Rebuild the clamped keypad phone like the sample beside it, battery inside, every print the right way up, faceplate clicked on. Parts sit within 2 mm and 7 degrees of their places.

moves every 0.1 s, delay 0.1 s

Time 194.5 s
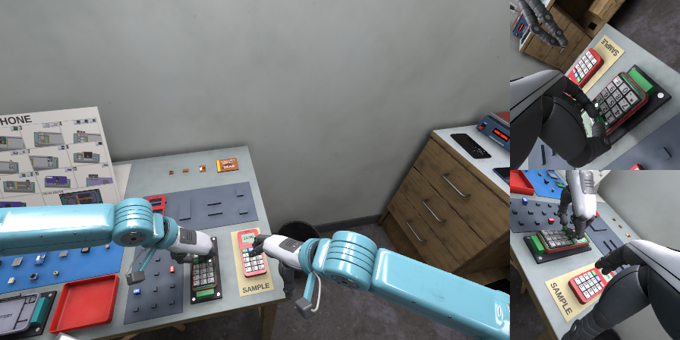C545 R507639305483598493437494577096t515488623i521606624m504606625e595590256 L462651317485599509403488477003t518467606i518442608m507455563e384572284

L500506500499501501500
L500505500
L499503500
L500502499
hold
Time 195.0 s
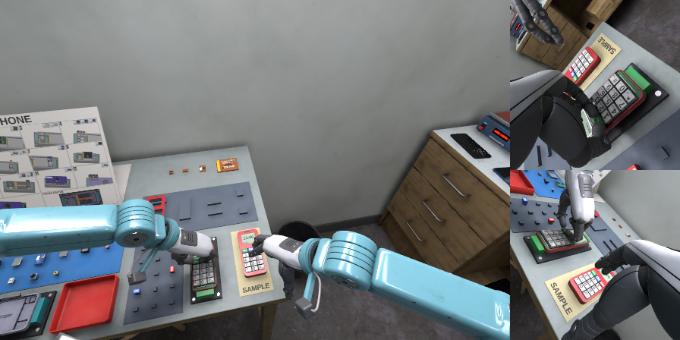C545 R507639305483598493437494577096t515488623i521606624m504606625e595590256 L462653317484598508403487478003t518467606i518442608m507455563e385573284

L501500500
hold
hold
L500500500
hold
hold
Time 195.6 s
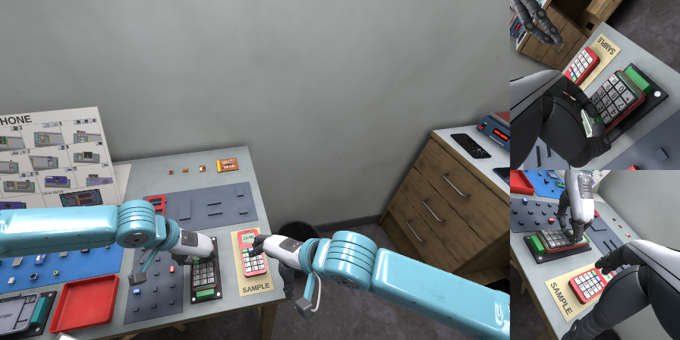C545 R507639305483598493437494577096t515488623i521606624m504606625e595590256 L462653317484598508403487478003t518467606i518442608m507455563e385573285

Lt500495498i501505498
Lt500498499i500502499
Lt500501500i500499500
hold
Lt500502500i500498500
Li499496500m500501504
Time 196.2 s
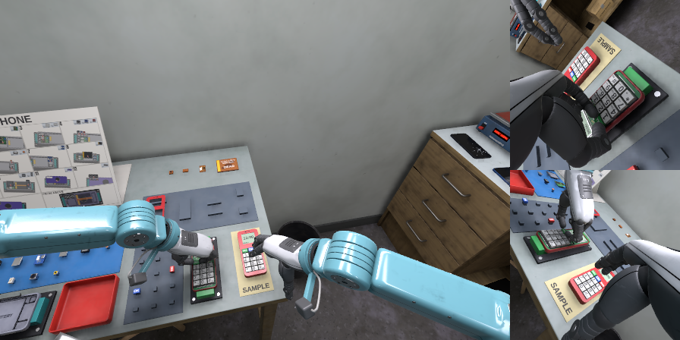C545 R507639305483598493437494577096t515488623i521606624m504606625e595590256 L462653317484598508403487478004t518467606i518441608m507455563e385573284

Lm500500506
Lm500500506
Lm500500506
L500498500m500501505
L498494499
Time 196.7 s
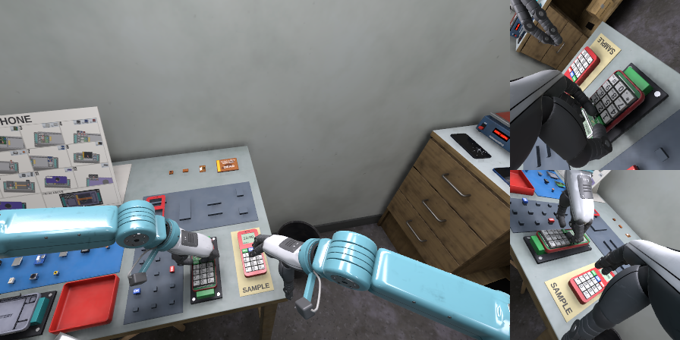C545 R507639305483598493437494577096t515488623i521606624m504606625e595590256 L462653317484598508403487478007t518469607i518437608m507456570e385573284

L491489496500500499500
L482487493499500498500m500500501
L473489489498501497500
L467493486498501496500
L464497485498501496500
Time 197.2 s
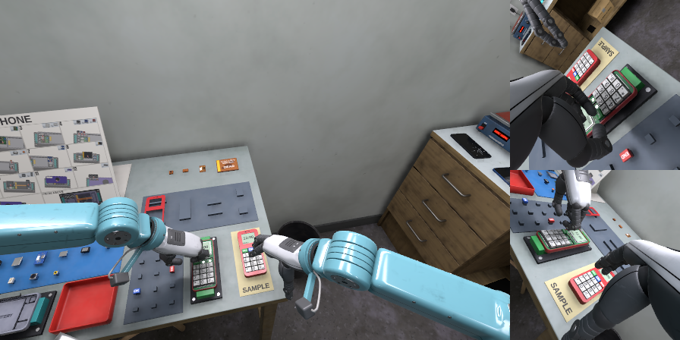C545 R507639305483598493437494577096t515488623i521606624m504606625e595590256 L453648314488599507403489479007t518469607i518437608m507457574e377563279

L464500484497501496500
L464503484497501496500
L464506485497501495500
L467508487498501496500
L471508489498501496500
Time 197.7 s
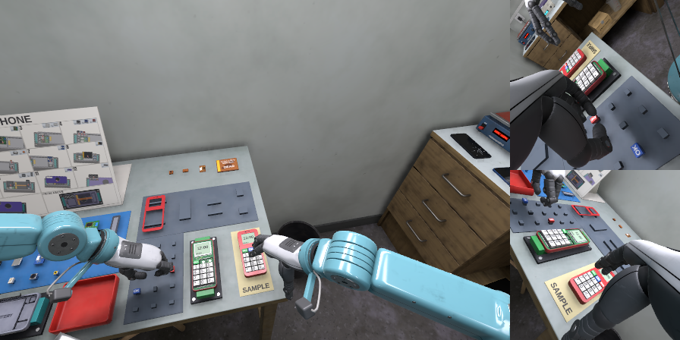C545 R507639305483598493437494577096t515488623i521606624m504606625e595590256 L436648306495600503402496481007t518469607i518437608m507457574e371552272

L480507492498501496500
L489506496498501497500
L496504498499500498500
hold
hold
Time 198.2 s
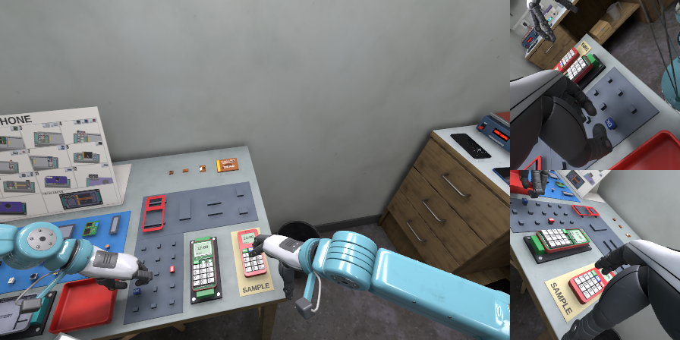C545 R507639305483598493437494577096t515488623i521606624m504606625e595590256 L427652302501600500402501482007t518469607i518437608m507457574e370549269

L500500500
hold
hold
L501503499t500501500i500499500
L502506499
L502508499t500501500
